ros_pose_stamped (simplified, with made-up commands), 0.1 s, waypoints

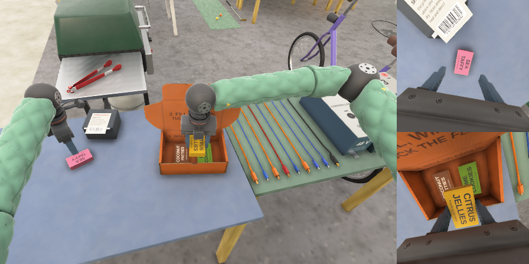R 748 -64 132, 0 0 -100, -56 -83 0, 54. L 1008 302 107, 0 0 -100, -100 -2 0, 78. Base. Camera 351 241 759, 53 -41 -75, -57 -82 5
right_pose: {position: {x: 0.7485, y: -0.0641, z: 0.1321}, orientation: {x: -0.957, y: 0.292, z: -0.001, w: 0.001}}
right_gripper: {position: 0.0543}
left_pose: {position: {x: 1.0079, y: 0.3022, z: 0.1071}, orientation: {x: 0.716, y: -0.698, z: 0.001, w: 0.001}}
left_gripper: {position: 0.0781}
base: {forward: 0.0000, left: 0.0000, turn_left: 0.000}

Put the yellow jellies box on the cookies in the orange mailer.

right_pose: {position: {x: 0.7545, y: -0.0919, z: 0.1244}, orientation: {x: -0.959, y: 0.282, z: 0.000, w: 0.000}}
right_gripper: {position: 0.0524}
left_pose: {position: {x: 1.0078, y: 0.3022, z: 0.1068}, orientation: {x: 0.719, y: -0.695, z: 0.002, w: -0.002}}
base: {forward: 0.0001, left: 0.0000, turn_left: 0.000}
